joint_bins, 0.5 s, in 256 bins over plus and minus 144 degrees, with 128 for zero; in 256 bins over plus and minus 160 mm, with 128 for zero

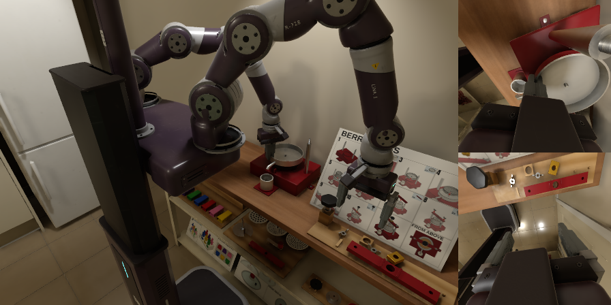R joints 60 30 25 104 0 20 -60, 239 -500 1037, 0 0 -100, 0 -100 0, 94. L joints -33 61 22 70 -1 26 94, 440 -59 914, 0 1 -100, 87 -50 0, 4. Torso joints 884. Base. Camera -337 -653 1539, 58 62 -53, 71 -70 -4

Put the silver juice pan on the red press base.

128 128 128 128 128 128 128 255 128 129 128 127 128 128 129 0 128 128 128 128
